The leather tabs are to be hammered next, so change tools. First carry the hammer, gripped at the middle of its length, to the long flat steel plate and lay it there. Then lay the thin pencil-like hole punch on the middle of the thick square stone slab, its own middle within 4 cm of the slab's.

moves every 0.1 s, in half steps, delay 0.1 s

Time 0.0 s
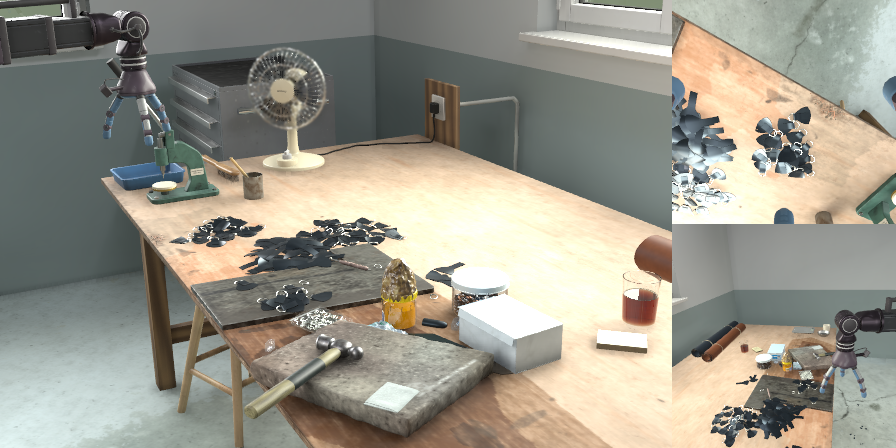C519 R380614759500600500458500591142t500418647i571541647m429541647e360553743

hold
R507500487502504499500t500506500i495497500m505497500
R516500468505510497500t500512500i490494500m510494500
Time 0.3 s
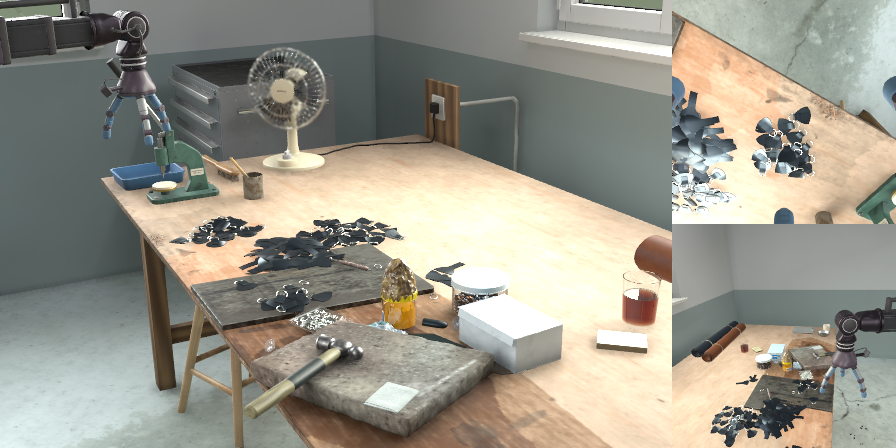C519 R380614759500600500458500591142t500418647i571541647m429541647e360553743

R532500438510520494500t500511500i490494500m510494500
R547498409516530491500t500509499i491495499m509495499
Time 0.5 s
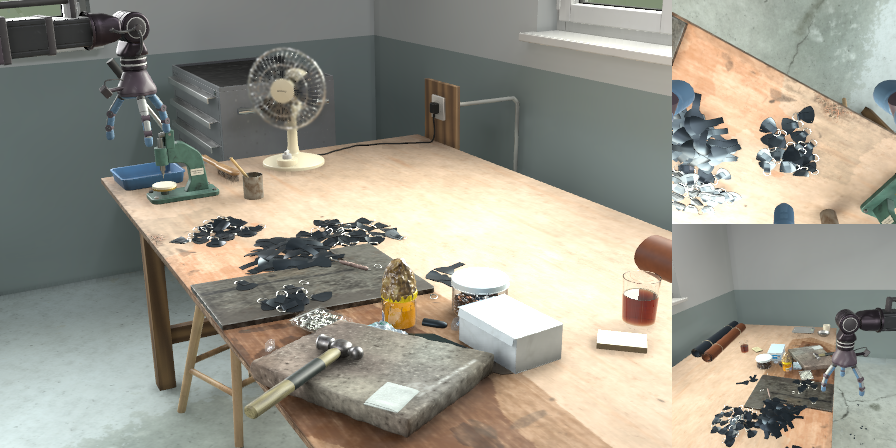C519 R381614756501600502461499592130t500427647i563536647m437536647e361553741

R557496390517538490500t500506500i491495500m509495500
R561494380520540491500t500505500i490495500m510495500
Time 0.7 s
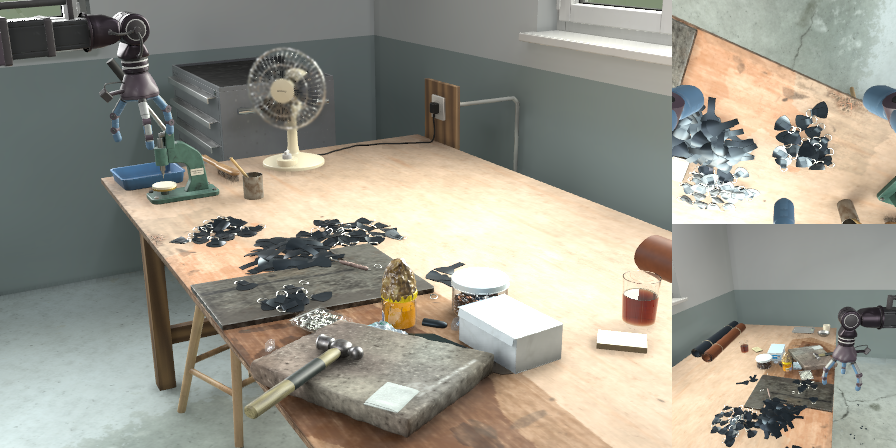C519 R386614748504600506470495595118t500432647i558533647m442533647e362553733

R563494379522540490500t500506500i490494500m510494500
R563492379523540492500t500507500i490494500m510494500
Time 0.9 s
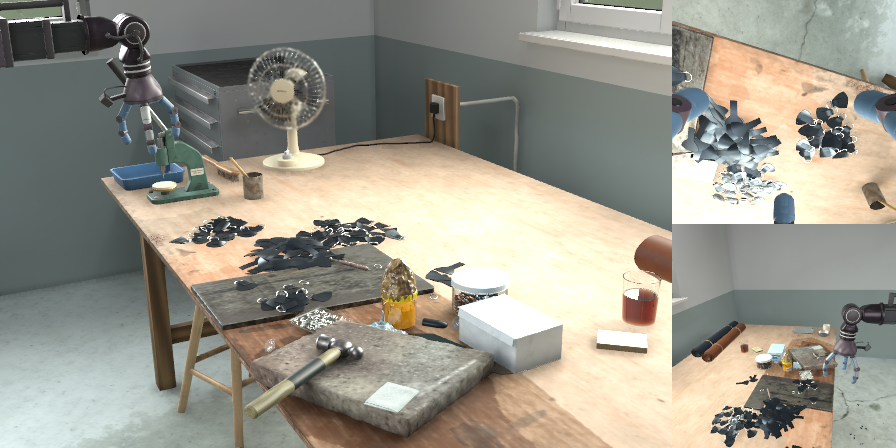C519 R391614738508599512482490598107t500435647i552530647m448530647e364553722

R562490378523540492500t500508500i490494500m510494500
R562488378524540493500t500508500i490494500m510494500
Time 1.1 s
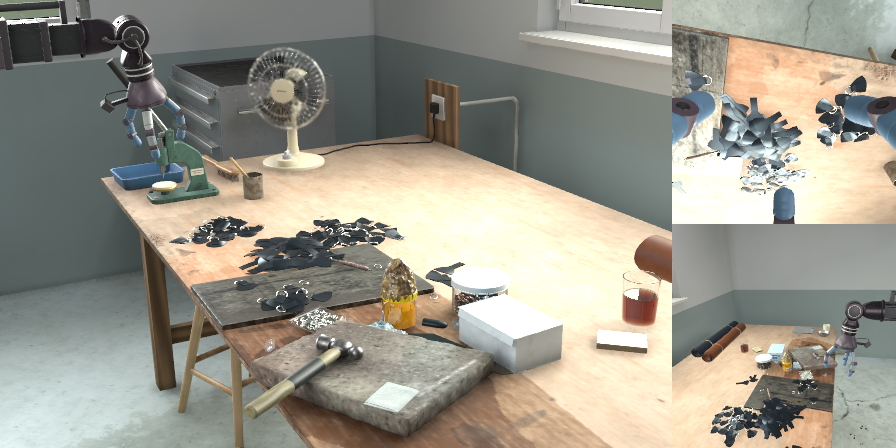C519 R397613728512598518493483598095t500440647i546527647m454527647e366553710

R563486379525538495500t500508500i490494500m510494500
R563486379525538495500t500508500i490494500m510494500
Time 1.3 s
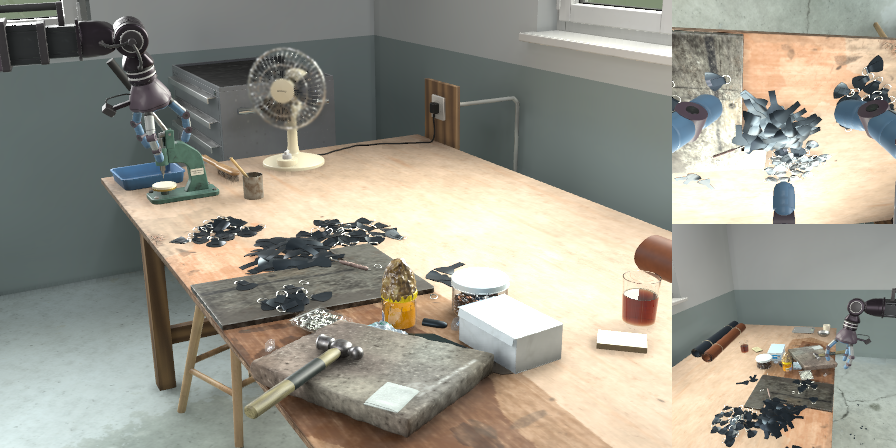C519 R402612717516596523504476597082t500445647i540523647m460523647e368553699

R563484379526538497500t500508500i496497500m504497500
R563484379527538499500t500510500i495497500m505497500
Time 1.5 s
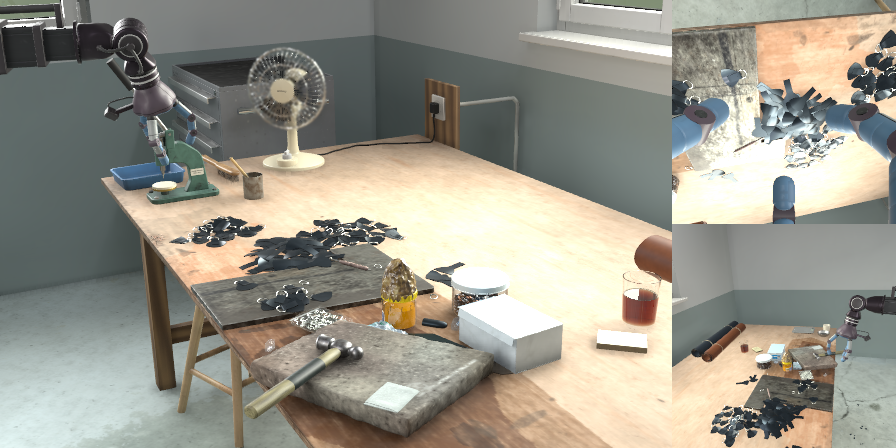C519 R408610707520594529515468594070t500450647i535520647m465520647e370553688

R563482379527536499500t500512500
R564480381528536500500t500503500i494497499m506497499
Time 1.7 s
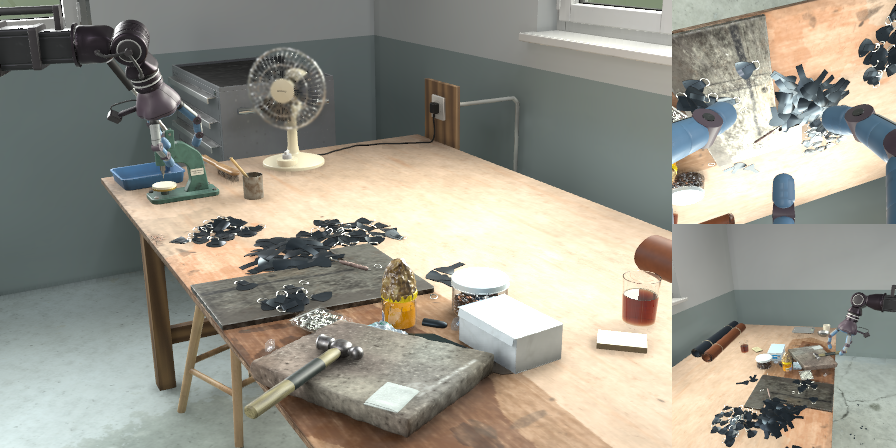C519 R413609697523591534525461589064t500456647i533519647m467519647e373553677

R562478382528534500500t500513497i482490494m518490494
R562476382529534502500t500504500i500501500m500501500
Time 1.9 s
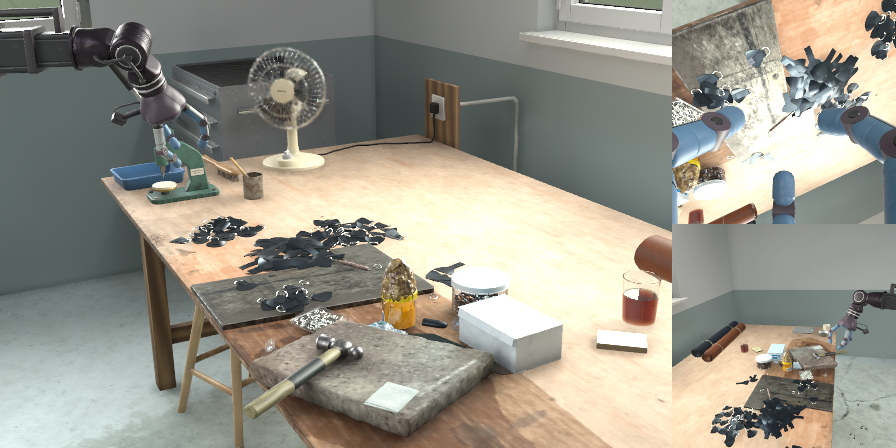C519 R419607687527588539534453582056t500460647i530517646m470517646e376553667

R561474380530534504500t500509498i494496498m506496498
R561472380531534506500t500498501i509505502m491505502
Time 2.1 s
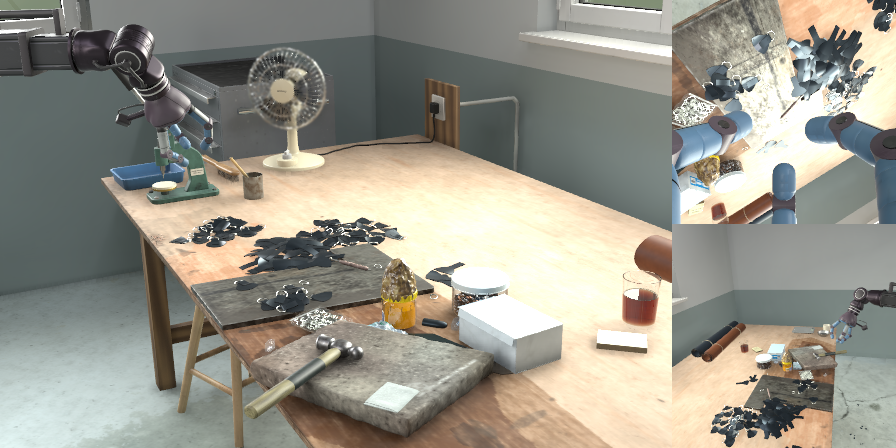C519 R424605677531585544542447574044t500466646i524514645m476514645e380553656

R562472382531532506500
R562472382532532505500
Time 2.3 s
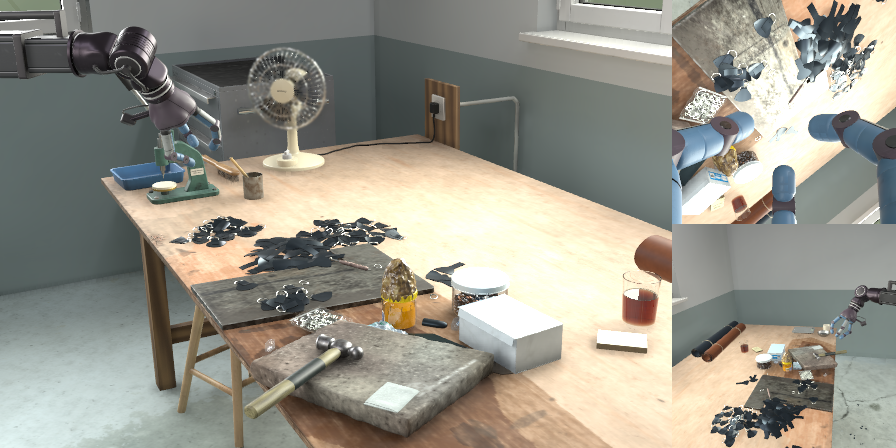C519 R429602667534581548550441564046t500467646i526515645m474515645e383553645

R562470382533530506500i503502501m497502501
R562470382534530508500
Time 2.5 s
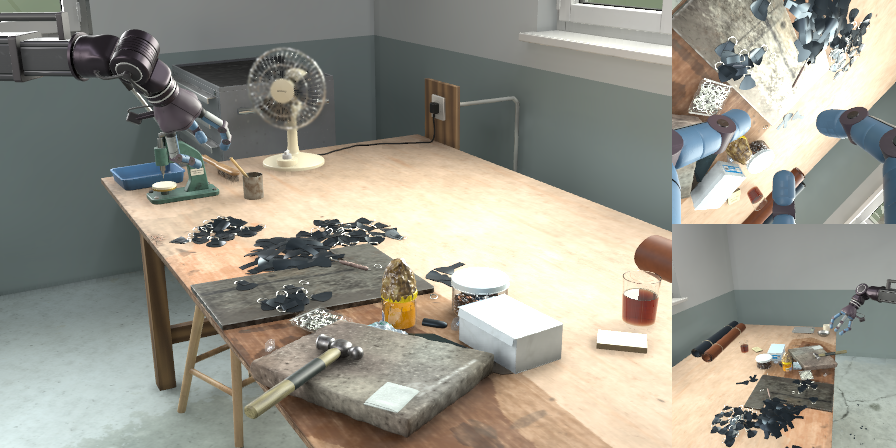C519 R435600657537577552556436553054t500465646i530517646m470517646e387553634

R560468383533528509500
R561466385533528509500
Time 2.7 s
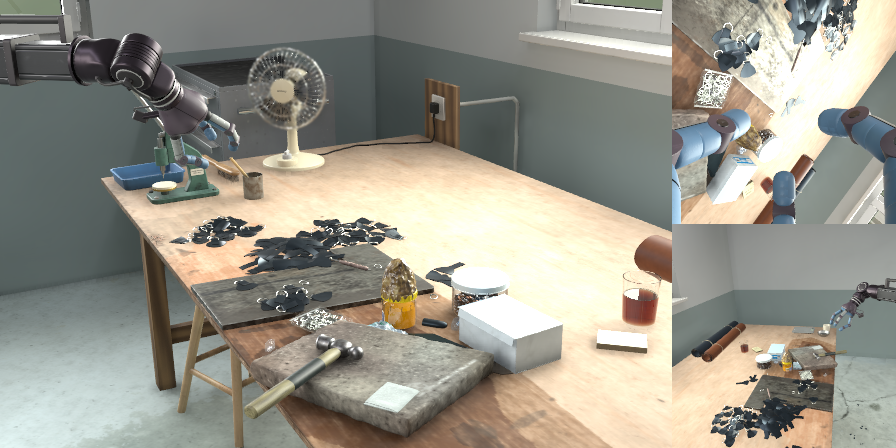C519 R440597647540572557562433541055t500465646i531518647m469518647e391553623

R561464385534526511500
R561464385535526510500
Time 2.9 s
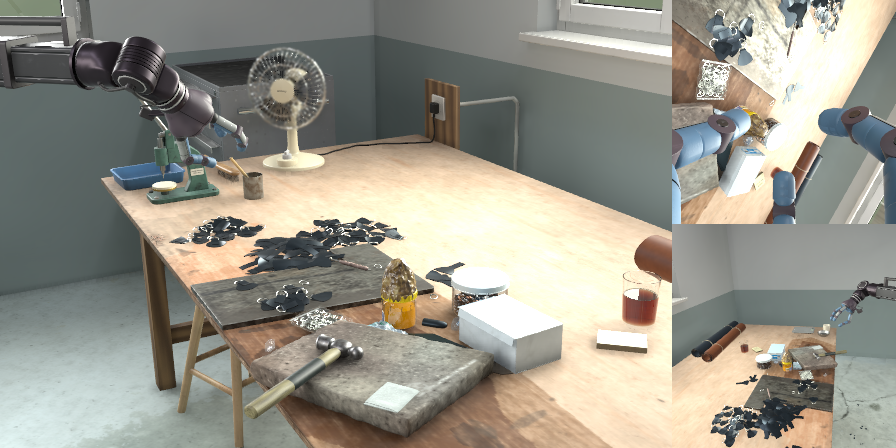C519 R445594637543567560567431529055t500465646i531518647m469518647e395553613

R560464383536524512500
R560464383536524512500
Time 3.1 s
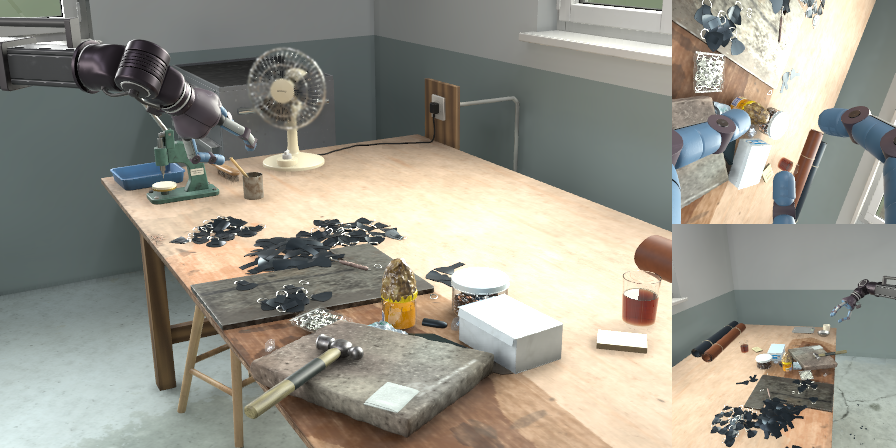C519 R451591627545562564571431517055t500465646i531518647m469518647e400553602

R561462385536522512500
R561460385537520513500
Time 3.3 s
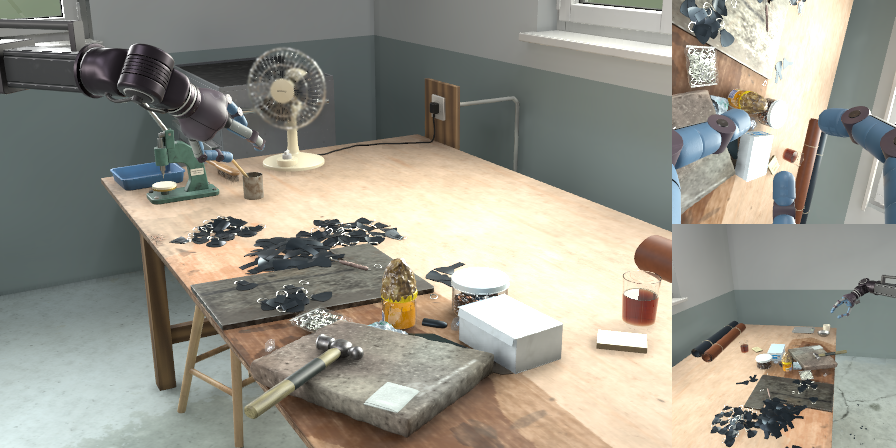C519 R456588618548557567574433504055t500465646i531518647m469518647e404553591

R562460387537520513500
R561460385537518513500
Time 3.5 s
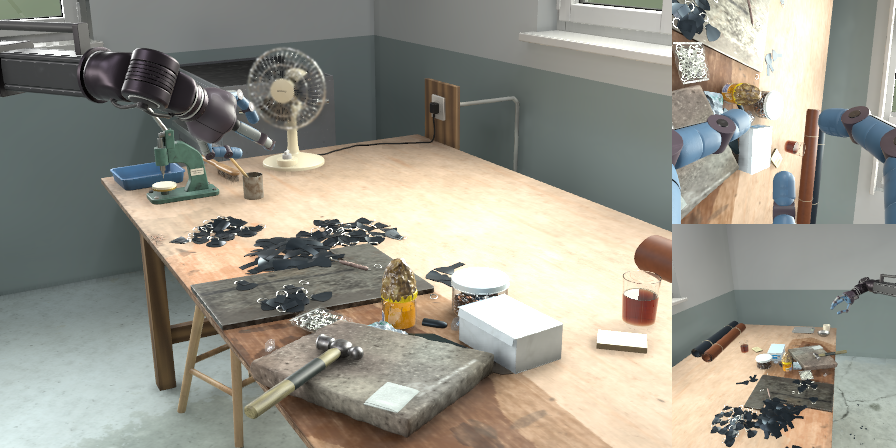C519 R461584608550551570577436492055t500465646i531518647m469518647e408553580

R559460389537518513500
R556460392537516513500
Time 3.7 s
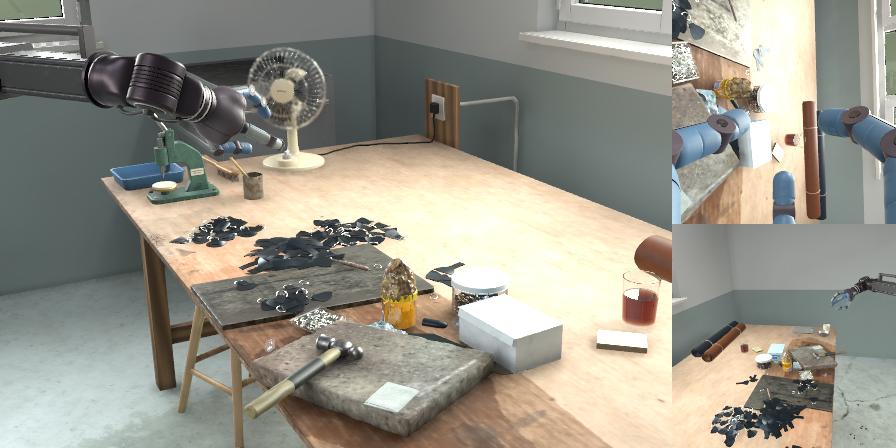C519 R467581598552546573578441481055t500465646i531518647m469518647e413553570

R548464406532514512500
R541470426527510510500
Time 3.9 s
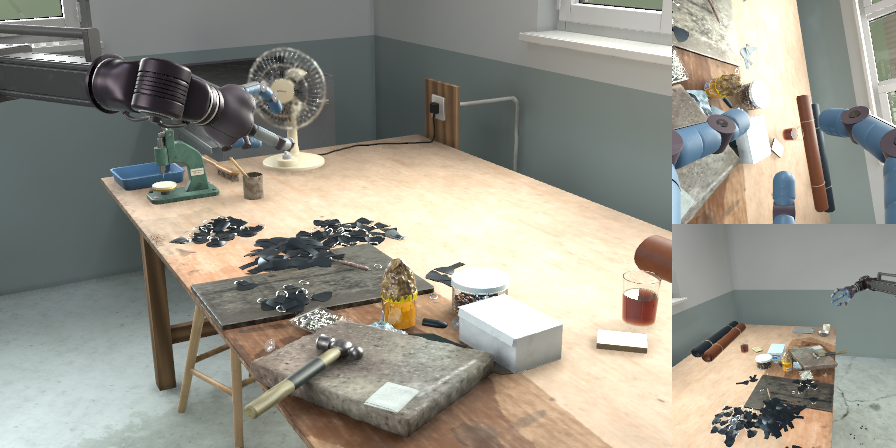C519 R471577589553540575580447472055t500465646i531518647m469518647e417553560

R527480450517506506500
hold
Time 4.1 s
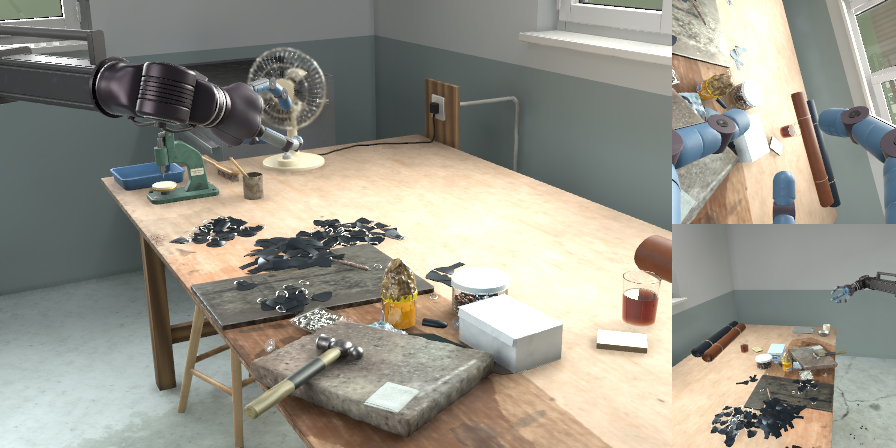C519 R475575583554536576580452465055t500465646i531518647m469518647e421553552

hold
hold
